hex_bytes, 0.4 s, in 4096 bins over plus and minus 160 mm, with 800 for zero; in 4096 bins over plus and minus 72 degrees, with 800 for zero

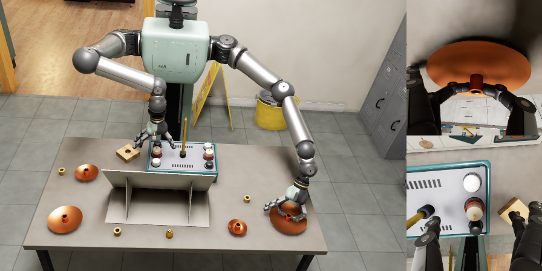R -104 1117 1216, 1 100 1, -100 1 -4, 126, tips 0 -75 145, 23 97 133, 0 73 147, -23 97 134. L 474 1229 942, -24 86 -44, 89 1 -46, 17, tips 0 21 128, 23 -99 133, 0 -13 130, -23 -95 136. Base. Camera 1245, 6 65 76, 100 -9 0

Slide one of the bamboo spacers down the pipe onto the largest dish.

8798FF7F88307EC89010480086D8098008237E78007968038008277E279A7EA74D800800800FBC800800800800800800800800800800800800800800800
